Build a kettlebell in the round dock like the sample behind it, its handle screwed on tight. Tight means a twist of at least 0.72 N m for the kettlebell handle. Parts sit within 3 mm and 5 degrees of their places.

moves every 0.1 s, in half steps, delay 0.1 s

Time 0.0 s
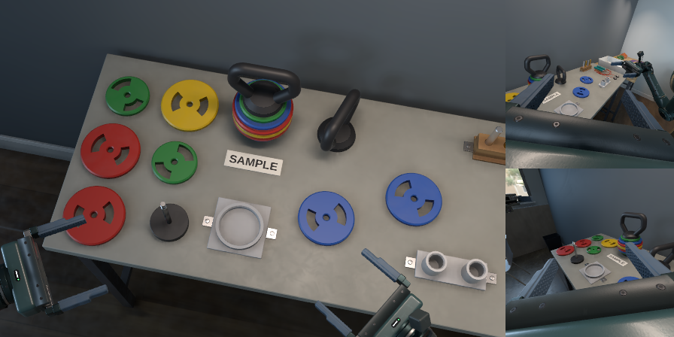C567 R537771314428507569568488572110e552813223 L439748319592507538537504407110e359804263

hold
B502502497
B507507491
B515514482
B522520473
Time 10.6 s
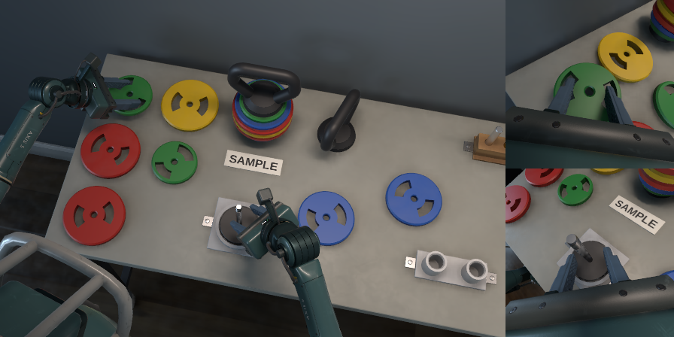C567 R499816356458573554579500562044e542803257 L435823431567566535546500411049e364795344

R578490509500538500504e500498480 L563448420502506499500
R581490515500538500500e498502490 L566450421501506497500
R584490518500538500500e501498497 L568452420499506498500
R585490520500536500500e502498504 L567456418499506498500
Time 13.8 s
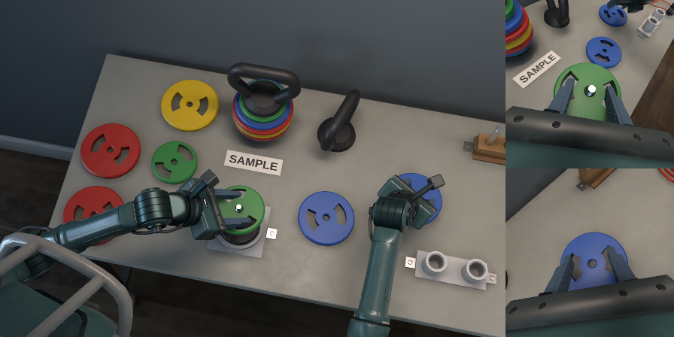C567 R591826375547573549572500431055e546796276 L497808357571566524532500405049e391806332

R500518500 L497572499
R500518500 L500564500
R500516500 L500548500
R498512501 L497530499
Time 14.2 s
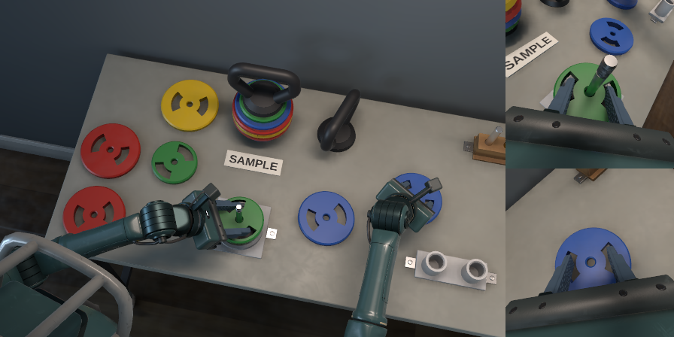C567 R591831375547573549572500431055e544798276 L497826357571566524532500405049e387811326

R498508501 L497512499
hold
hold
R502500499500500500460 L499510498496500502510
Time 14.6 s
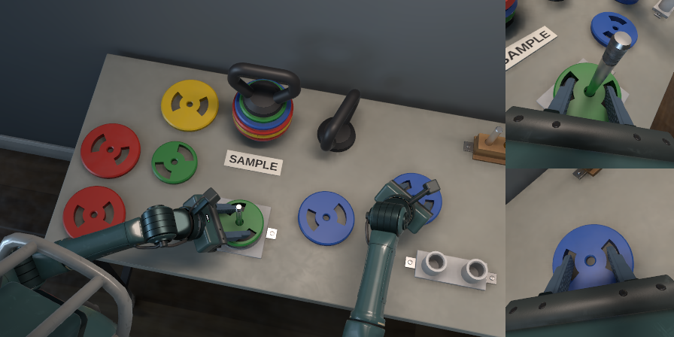C567 R591832375547573549572500431055e544798276 L497827357572565525532501405049e387812326

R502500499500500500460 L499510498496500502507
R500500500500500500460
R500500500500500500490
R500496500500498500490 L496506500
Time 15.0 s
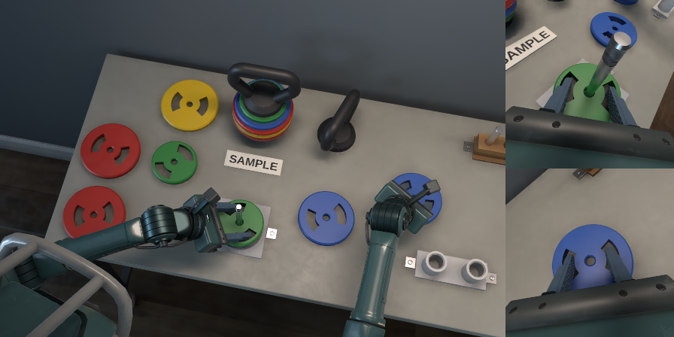C567 R591832375547573549572500431049e544798276 L497827357572565525532501405056e387812326

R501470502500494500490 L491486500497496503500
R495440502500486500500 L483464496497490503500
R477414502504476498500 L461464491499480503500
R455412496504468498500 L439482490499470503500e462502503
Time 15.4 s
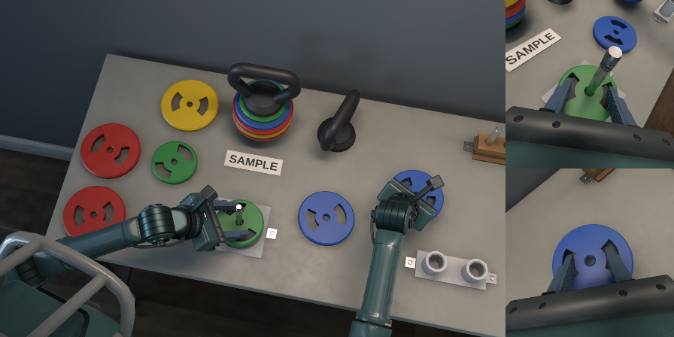C567 R590825375543574552577500436050e546796275 L494822357570566528537500407056e387812326

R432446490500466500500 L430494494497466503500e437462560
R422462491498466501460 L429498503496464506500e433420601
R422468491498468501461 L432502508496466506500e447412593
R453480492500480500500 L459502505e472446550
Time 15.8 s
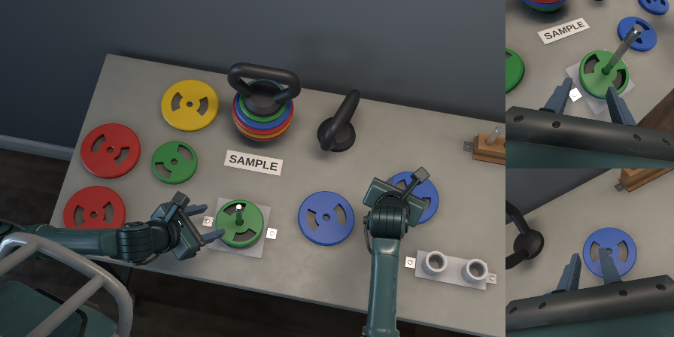C567 R575812373529573562591500458026e551791267 L479821356559568544560500420056e375804337

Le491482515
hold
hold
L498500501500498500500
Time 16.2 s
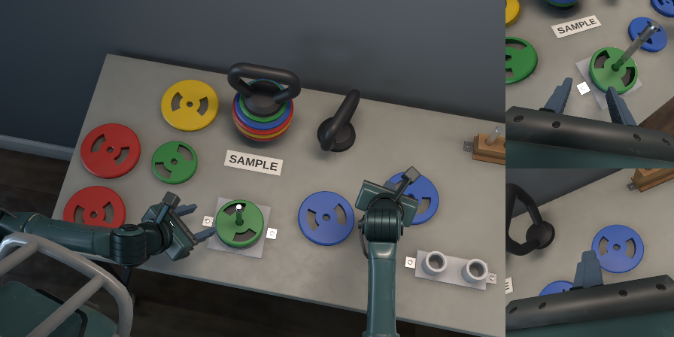C567 R572811372525573564593500463000e552790265 L476821357556569546563500423056e372797343

hold
hold
R521510504500510500517 L477500503498490501500e488470523
R543520508500520500540 L453500507499478503500e479448537
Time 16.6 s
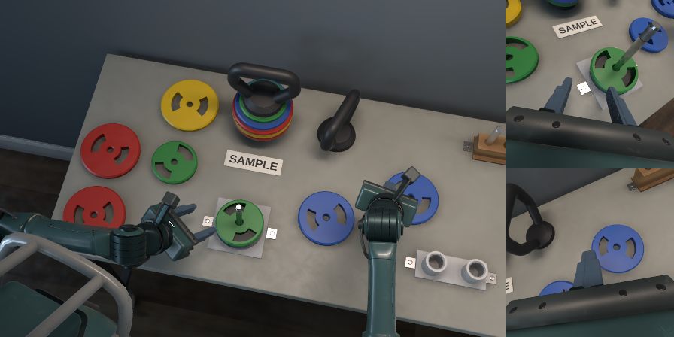C567 R574812372527573563592500460002e551790265 L474821357554569548567500425056e371795345

R555526511500526500500 L437500510497470503500e478448534
R561528510500530500540 L430500509497466503500e476460524
R556524508500528500536 L428498510497466503500e475474513
R544520507500522500500 L428498510495466504500e476484504
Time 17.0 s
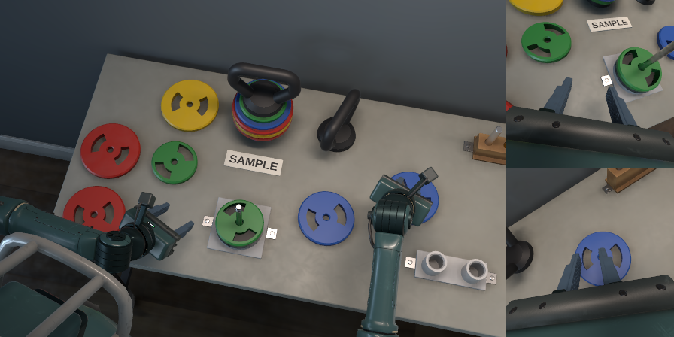C567 R585817375538573557583500444034e550792270 L461821359542570557581500441056e367787350

R526512504500514500500 L427500508495464504500e474492500
L427500508496464502500e476486504
L425500509496464502500e476472510
L425500509497466503500e478462514
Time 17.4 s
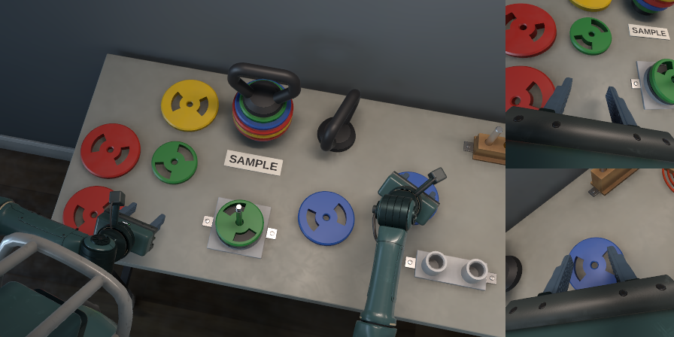C567 R589819375543573553578500437056e548793274 L442820361522573565595499468056e359782351

L427500508495466504500e478458514
L427500508495464502500e477458512
L426498506496464502500e475460509
L430498505496466502500e477458508
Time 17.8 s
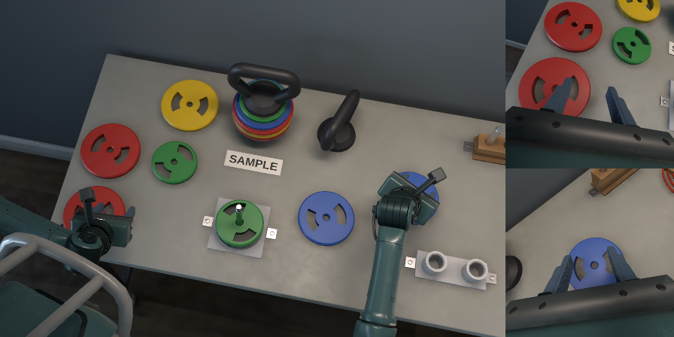C567 R589819375543573553578500437056e548793274 L428820363506575566600500491056e355775353

L436500504496470500500e476460504
L447500504496476500500e480470500
L472500501498486501500e492484501
L492500501
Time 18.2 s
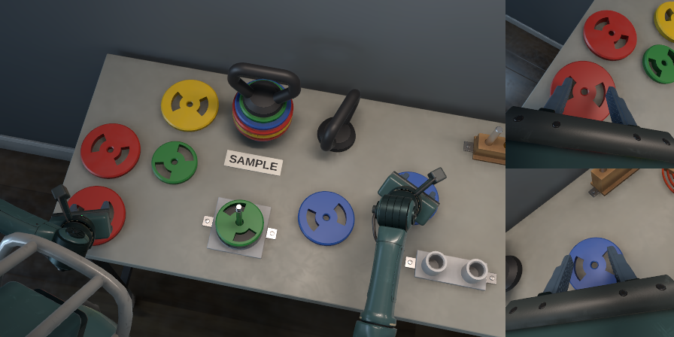C567 R589819375543573553578500438056e548793274 L415820364493577564599500512056e349767354

hold
hold
R500518500
R503538501
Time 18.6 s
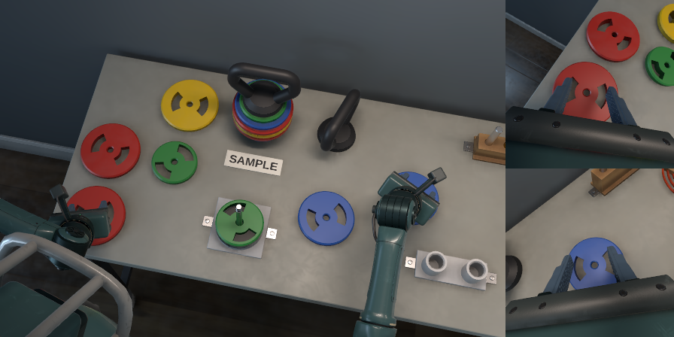C567 R589820375543573553578500438056e548794274 L415820364492576564599500512056e349766354

R503548501
R500548500
R499542498
R500534500
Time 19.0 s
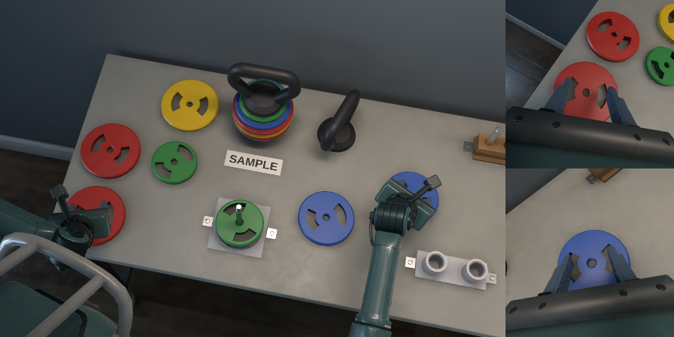C567 R589830375542573553578500438056e546796274 L415820364492576564599500512056e349767354

R500520500
hold
hold
R500502500498500501460
R500502500500500500460
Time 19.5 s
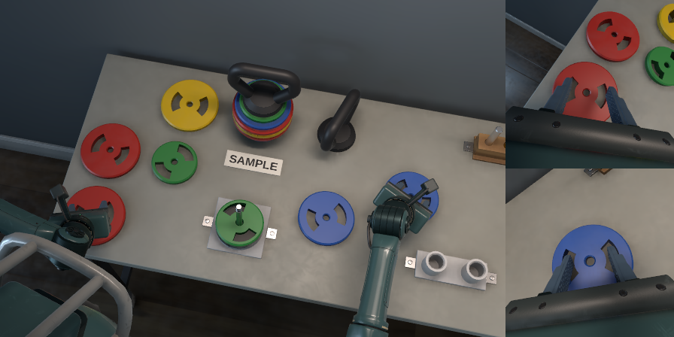C567 R590833375543573553578500438056e545797274 L415820364492576564599500512056e349767354

R500502500500500500460
R500502500500500500490
R500496500500498500490
R491472500500492500490
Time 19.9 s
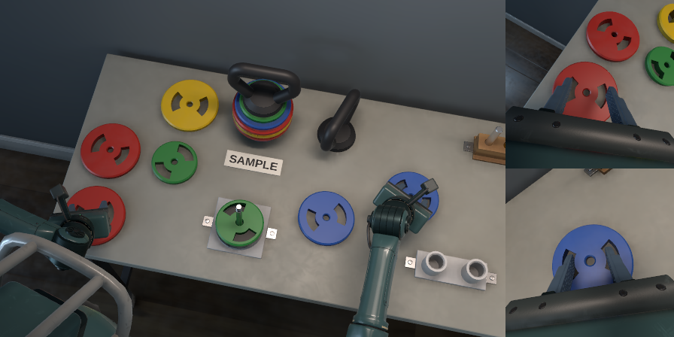C567 R589833375543573553578500438049e545797274 L415820364492576564599500512056e349767354

R479444498500484500500
R455418498504476498500
R428412490504468498500
R412416488502464499500
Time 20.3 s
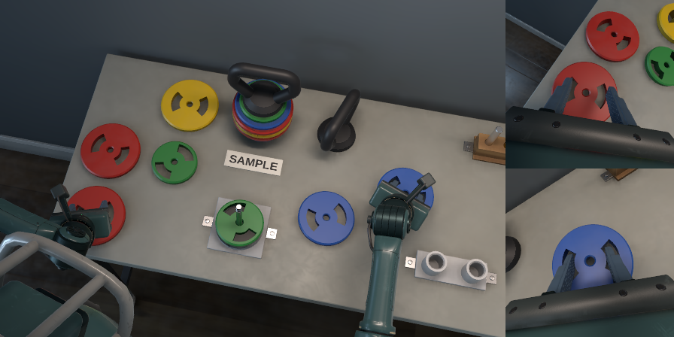C567 R579821374532574559588500453049e550792268 L415820364492576564599500512056e349767354

R412420488502464499500
R409426487504464498500
R407430488504462498500e511482480
R404436485504462498500e508486488 L499500498
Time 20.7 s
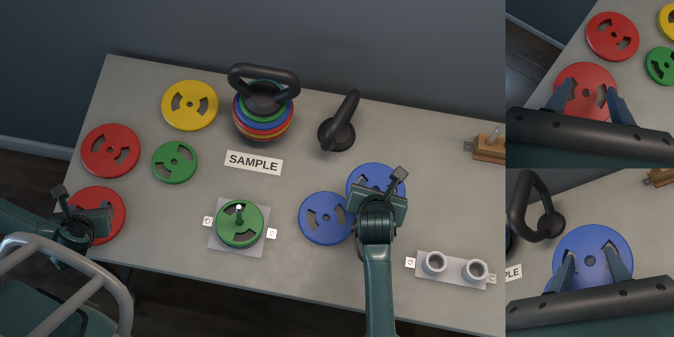C567 R559807370514574566598500479049e553787262 L415820364492576564599500512056e349766354

R401442484504464500500e509484490
R401450482503464501500
R399456483502462499500
R396464482504462498500
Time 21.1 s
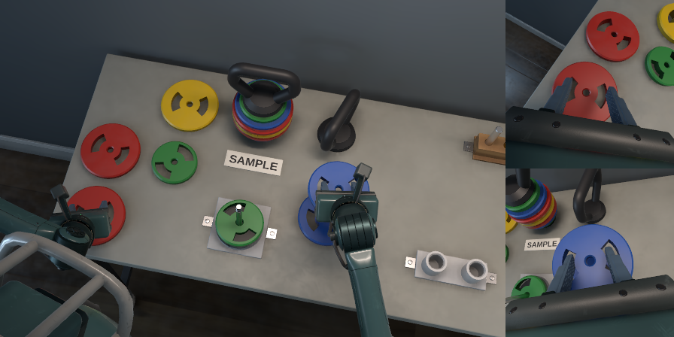C567 R541800367498574567600501503049e555785261 L415820364492576564599500512056e350766354

R395470480504464500500
R393476479503464501500
R391482480503462501500
R390486478503462501500
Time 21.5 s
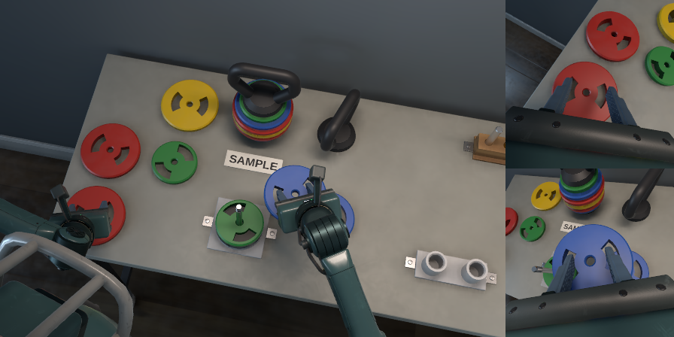C567 R514795362477574564594500534049e554785264 L415820364492576564599500512056e350767354

R394492477503464501500
R411494480502470499500
R430496485500478500500
R461494491501488502500
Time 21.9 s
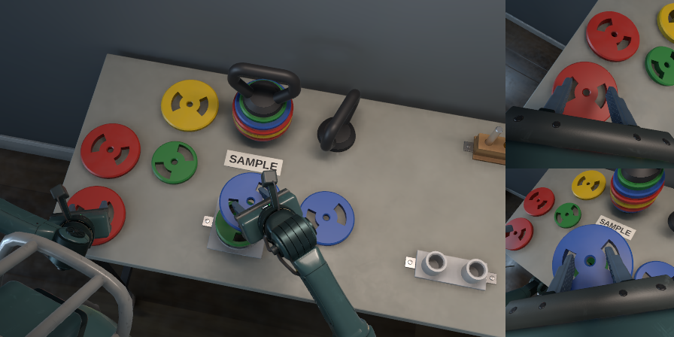C567 R494795358464574557584500554049e552789271 L415820364492576564599500512056e350766354

hold
hold
hold
R496504502 L499508503
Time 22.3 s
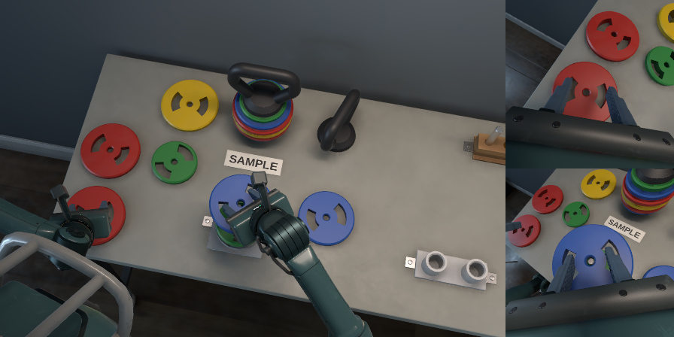C567 R493795357462573556583500556049e551789271 L415820364492576564599500512056e350766354

R495516502 L499516503e503494503
R496522500 L500524504e510486507
R499526498 L500528504e506494504
R500550500 L499528503
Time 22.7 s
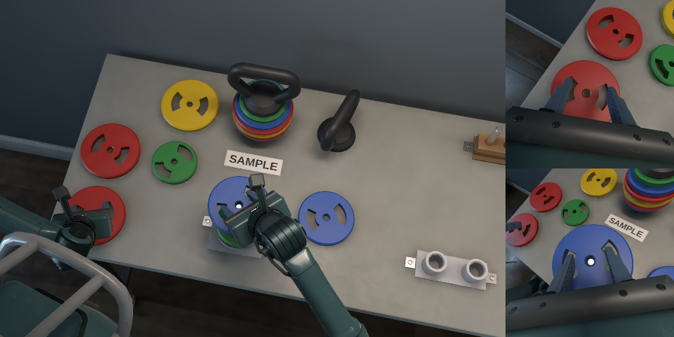C567 R492800358462573556583500556049e551791270 L415824365492576564599500512056e350765355

R499576498 L498526501
R501588497 L498524501
R503586497 L499522498
R501560497 L500518500
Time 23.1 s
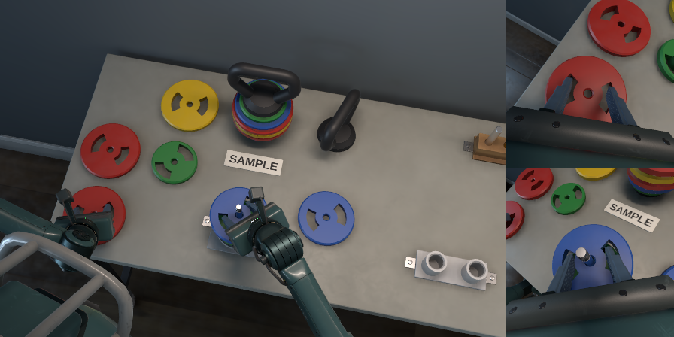C567 R492817358462573557583500556049e548795263 L415830365492576564599500512056e351767355

R501532497 L500516500
R501510497
hold
L500500500
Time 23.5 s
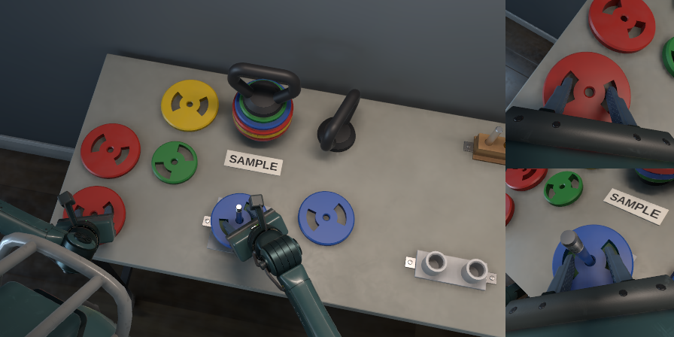C567 R492823358462572557583500556049e546797260 L415833365492576564599500512056e351769354

R499510498497500499510 L500500500500500500460
R499510498497500499507 L500500500500500500460
L500500500500500500460
L500500500500500500490
R498504496 L503496501500502500490
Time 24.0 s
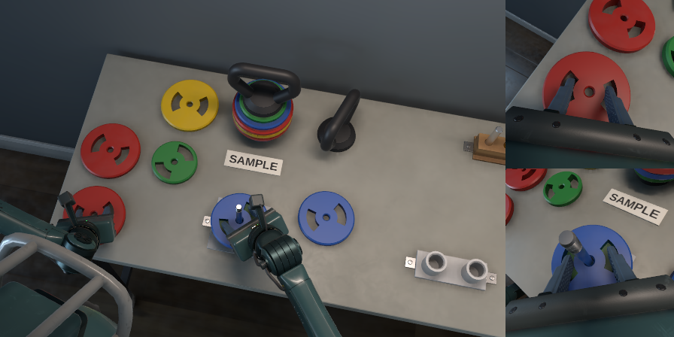C567 R492823358462572557583500555056e546797260 L415833365492576564599500512049e351769354

R502484490 L507472501500506500490
R511460484e513484494 L520444500500514500500
R538452472500502500500 L546422500502524499500
R565460465503504501500 L571414493502532499500e530454519
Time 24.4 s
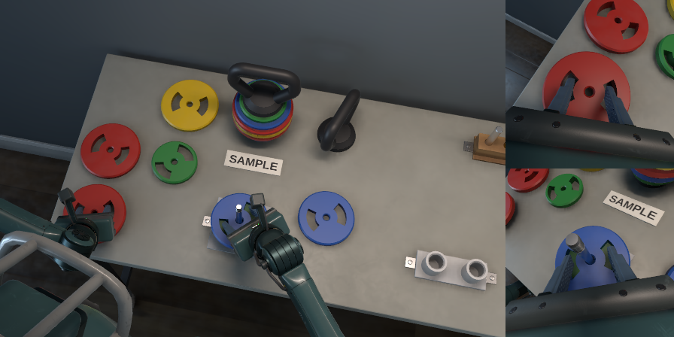C567 R493819357462573557583500555056e548796260 L417828365496577563600500507049e351766355

R583466479503506501500 L584416492502536499500e546450519
R590468502501504502500 L584424492504536498500e544456516
R594470515501504502500 L583432494504534498500e545458513
R594470520503506501500 L586436493502534499500e542462512
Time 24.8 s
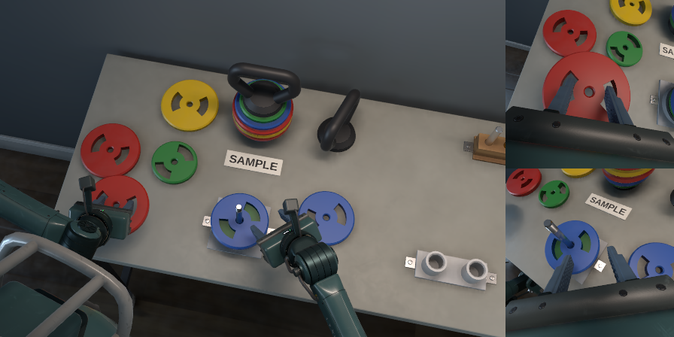C567 R510811353464572559585500553056e556781250 L434812364512577563598500481049e359757359

R592470521503506501500 L590444491501536497500e544468507
R590470522503504501500 L594452489501536497500e549468507
R576476519 L594462489502536499500e552478504
R558482514500502500500 L596468491502536499500e554486503
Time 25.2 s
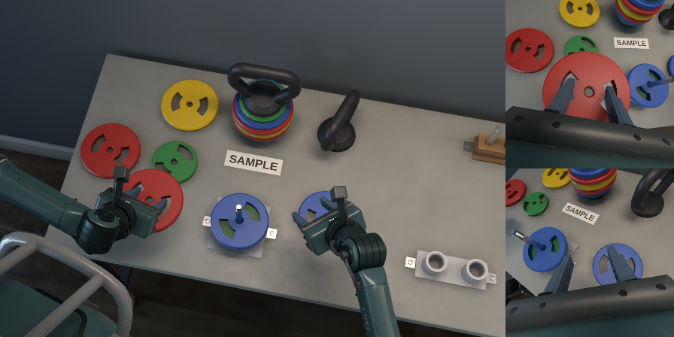C567 R533805358465571561587500549056e558776250 L456800362530577556588500452049e372749361

R532488508 L598474490501534497500e554486498
R510498502500502500500 L599482487501534497500e557494497
L601488486501536497500e560498493
R499500498 L599490487501534497500e559502494
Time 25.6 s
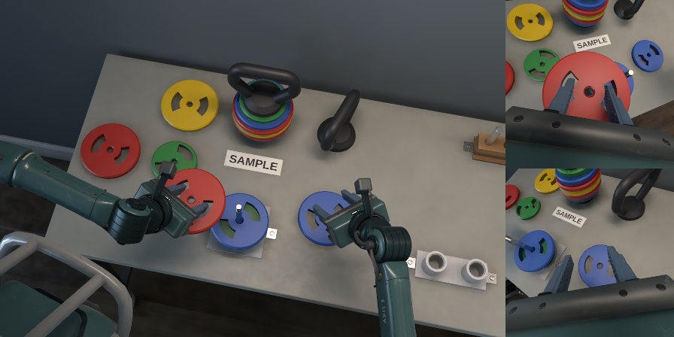C567 R539803360465571561587501549056e559775251 L475797360543577547574500433049e382748360

L585494489501528497500e553504492
L564496492501522497500e538504492
L533496496501512497500e520500496
L508494499e504498500
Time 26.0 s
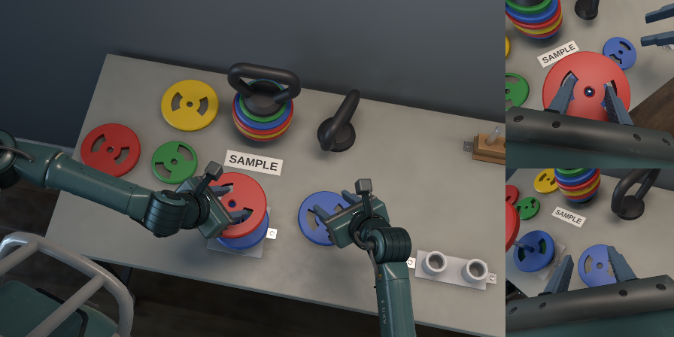C567 R539803360466571562588501548056e559775251 L494797358552577537557501418049e393748358

Le498498501
hold
hold
L501498502
L502504504
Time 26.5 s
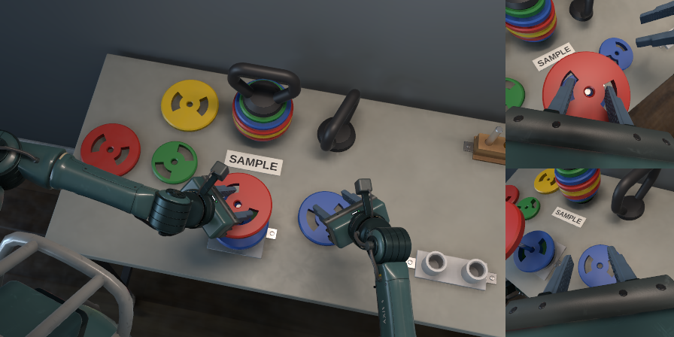C567 R539803360466571562588501548056e559775251 L496797358553577536556500417049e394749358

L501512502
L499522498
L498542496
L497564499e501534497
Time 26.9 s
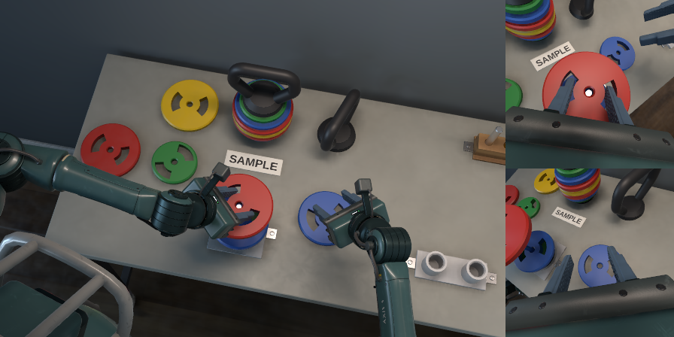C567 R539803360466571562588500548056e559775251 L496802358553577536556500417049e395753358

L497570499e500540496
L497568499e504540494
L497550499e502532495
L499532498500500500510e501516497
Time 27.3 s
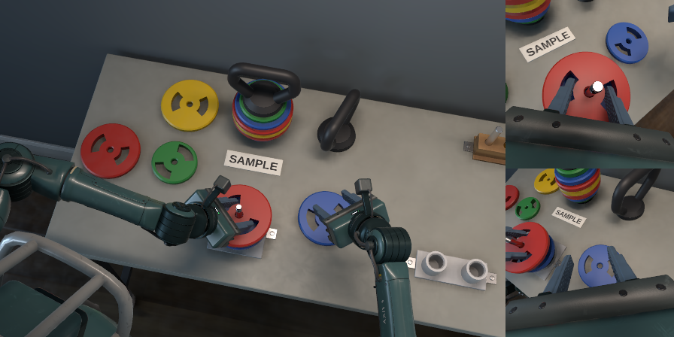C567 R539803360466571562588500548056e559775251 L496817358553577536556500417049e395760357

L499512498500500500507
hold
L497508499498500501500
R495500504 L497504499
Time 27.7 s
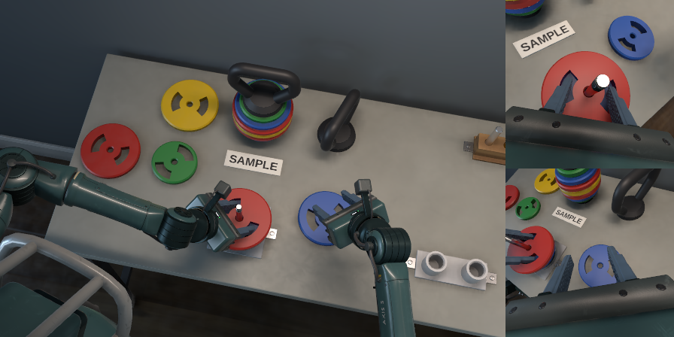C567 R539803359466571562588500548056e559775251 L496820358554576536556501417056e396762356

R472500517502506499500 L489484494498498501500
R448502531502512499500 L473462488498496501500
R427502543500516500500e490534546 L440468487500490500500
R413502551501518502500e478554564 L409490492500484500500
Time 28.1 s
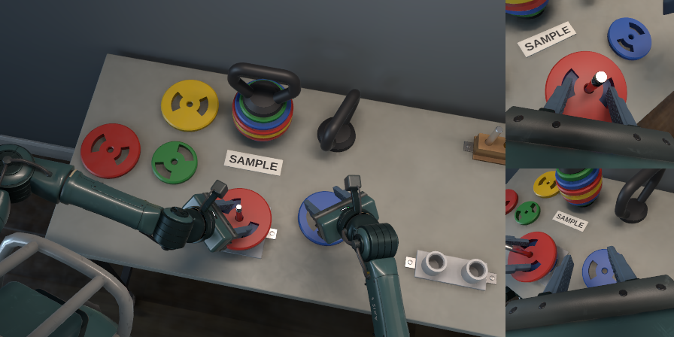C567 R533803363469570564590500544056e559776254 L494816357553576537557500418056e393760357

R409504555501518502500e468562575 L395502509498482501500
R410506553503520501500e457562582 L393506525499484503500
R410506553502520499500e447560584 L393508534501484502500
R410508553502520499500 L392508537500482500500
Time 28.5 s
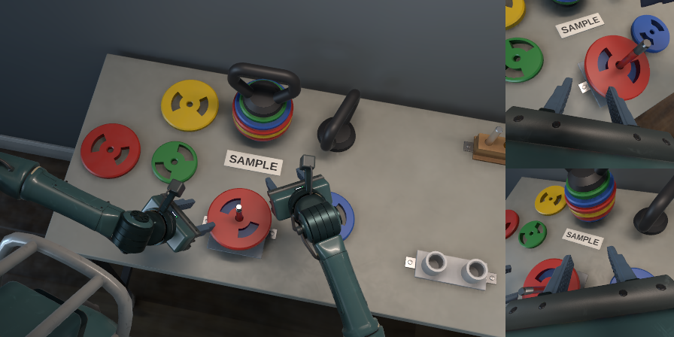C567 R511804376478569569596500530056e549792275 L469815359548576543567500426056e371759360

R410510555503520501500 L394508538500482500500e401494489
R410516553503520501500 L395508539501484502500e407490482
R411516552502520499500 L397506539501484502500e404492475
R411518552502518499500 L395508539498484501500e404492466
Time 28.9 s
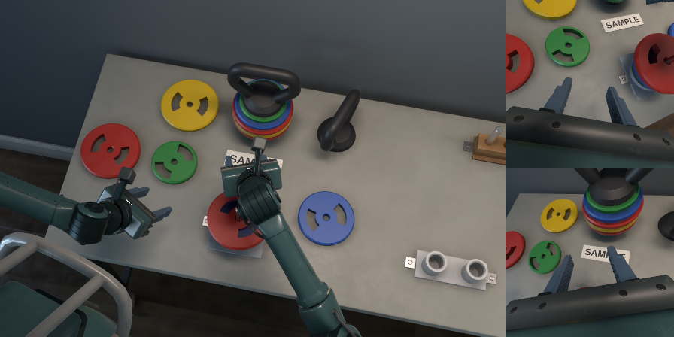C567 R493806386487568572599500517056e537800289 L449817367542576549575500434056e354758358

R411520552502518499500e420514568 L395508539498484501500e408490460
R411522552502520499500e458470578 L398506541500484500500e412490453
R413522551503520501500e486426592 L398506541500482500500e418490448
R418524551503520501500e477414593 L399506540500482500500e426488445
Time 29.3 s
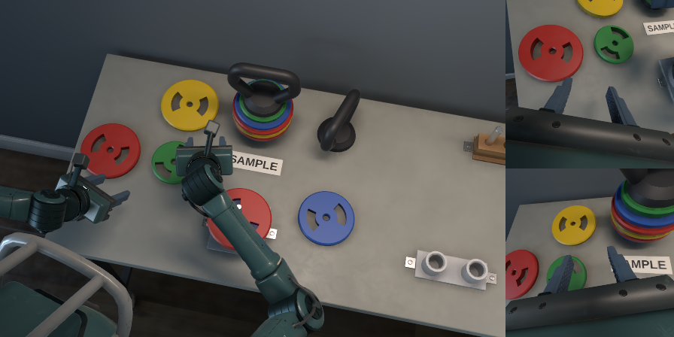C567 R470810400500567574600500500056e521796311 L423818377535577554584500446056e329755346

R417528550502520499500e448426586 L412506532500486500500e439490450
R419528549502518499500e426442574 L429504527500490500500
R431524541501516502500e422460552 L461502515501494502500
R446518530501512502500e430474535
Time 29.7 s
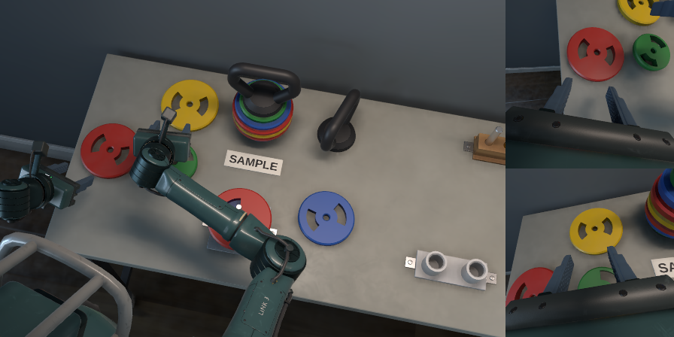C567 R454816409510566575599499488056e510785325 L406819383530577557588499453056e319754338

R470510515500506500500
hold
hold
hold
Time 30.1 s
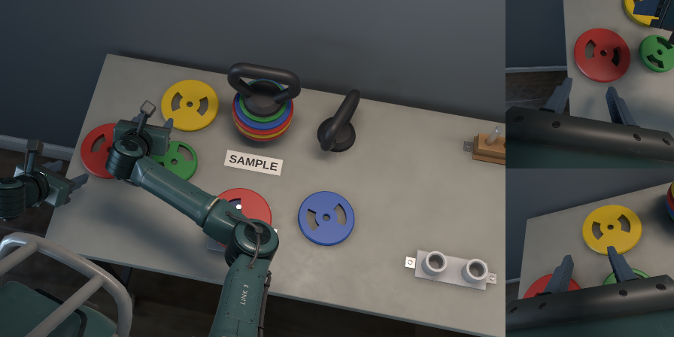C567 R446818414514565574598500482056e501781330 L404819384529577557589500454056e319753337

B501500500
B508495500
B521488500
R503504503 B534480500
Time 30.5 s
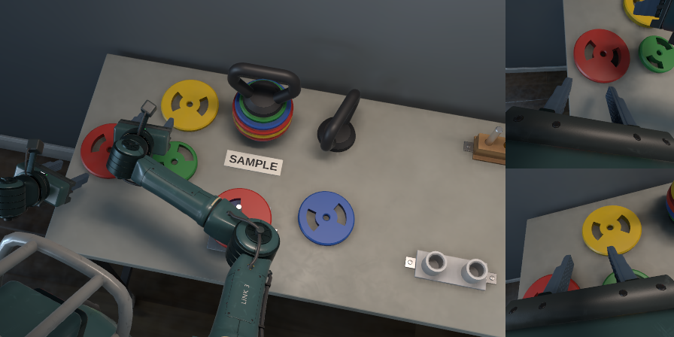C567 R448818415514565574598500482056e504781333 L406819385529576557589500454056e322753341

B541476499
L501502502 B541477499
B534481500
B521487500
